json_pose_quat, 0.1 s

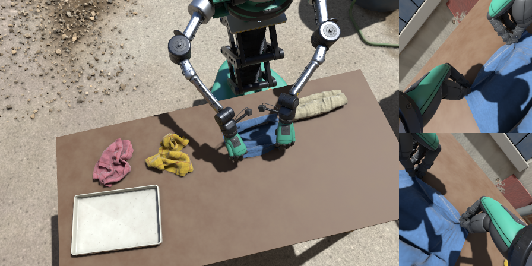R 666 -261 825, 0 0 -100, 97 25 0, 0, tips 14 41 125, 23 49 125, 5 50 126, -13 47 121, -28 49 109. L 663 -84 825, -1 0 -100, -96 27 1, 0, tips 15 -40 125, 22 -52 126, 6 -49 126, -13 -47 122, -27 -49 109. Base. Camera 1146 -445 2154, -42 3 -91, 21 97 -7
{"right": {"position": [0.666, -0.261, 0.825], "rotation": [0.002, 0.612, 0.791, -0.001], "gripper": 0.000, "thumb": [0.014, 0.041, 0.125], "index": [0.023, 0.049, 0.125], "middle": [0.005, 0.050, 0.126], "ring": [-0.013, 0.047, 0.121], "little": [-0.028, 0.049, 0.109]}, "left": {"position": [0.663, -0.084, 0.825], "rotation": [0.002, 0.602, -0.798, -0.001], "gripper": 0.000, "thumb": [0.015, -0.040, 0.125], "index": [0.022, -0.052, 0.126], "middle": [0.006, -0.049, 0.126], "ring": [-0.013, -0.047, 0.122], "little": [-0.027, -0.049, 0.109]}, "base": [0.000, 0.000, 0.000]}

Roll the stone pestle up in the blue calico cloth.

{"right": {"position": [0.660, -0.261, 0.844], "thumb": [0.018, 0.072, 0.110], "index": [0.018, 0.031, 0.117], "middle": [0.005, 0.042, 0.120]}, "left": {"position": [0.655, -0.085, 0.843], "thumb": [0.019, -0.073, 0.110], "index": [0.019, -0.032, 0.117], "middle": [0.005, -0.040, 0.121], "ring": [-0.013, -0.046, 0.122]}}
